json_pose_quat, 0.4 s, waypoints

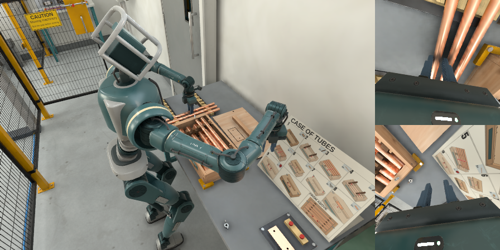R 492 -366 183, -1 0 -100, 89 -46 -1, 30. L 396 230 33, 0 -1 -100, 0 -100 1, 23. Base. Camera -55 -860 941, 27 70 -66, 90 -42 -8
{"right": {"position": [0.492, -0.366, 0.183], "rotation": [0.003, -0.853, -0.521, 0.007], "gripper": 0.030}, "left": {"position": [0.396, 0.230, 0.033], "rotation": [0.004, 1.000, 0.000, 0.000], "gripper": 0.023}, "base": [0.000, 0.000, 0.000]}

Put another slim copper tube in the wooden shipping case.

{"right": {"position": [0.492, -0.365, 0.183]}, "left": {"position": [0.395, 0.230, 0.025]}}
